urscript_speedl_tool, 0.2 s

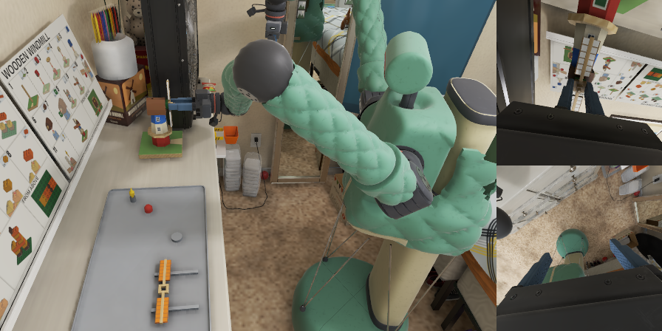R 106 476 1272, 0 100 0, 15 0 99, 110. L -218 571 1047, -99 -1 -13, 13 0 -99, 21. Base. Camera 1714, 3 61 79, 100 -5 0

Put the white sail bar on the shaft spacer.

speedl(in_tool([0.000, 0.000, 0.000, 0.00, 0.00, 0.00]), a=5) # right
rq_move(0) # right
speedl(in_tool([-0.003, 0.000, -0.002, 0.00, 0.00, 0.00]), a=5) # left
rq_move(180) # left
set_base([0.000, 0.000, 0.00])
